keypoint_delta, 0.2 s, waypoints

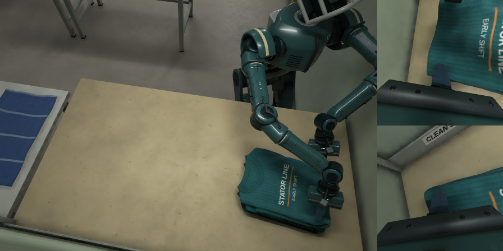R 504 1013 152, 0 81 -58, -93 21 29, 0. L 566 1011 349, 17 79 -59, -88 39 27, 0. Base. Camera 1934, 0 88 48, 100 -1 0

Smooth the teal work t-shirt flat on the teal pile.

R512517498499498498499498498 L508516495501500500501500500 B500500500
